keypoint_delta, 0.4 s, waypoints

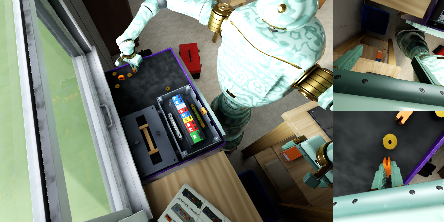R -255 884 670, 0 100 0, -89 0 46, 12. L 364 604 75, 1 100 1, -44 0 90, 110. Base. Camera 907, -7 91 40, 100 8 0

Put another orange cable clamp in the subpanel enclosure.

R512469492488501506509501493 L500500500 B500500500
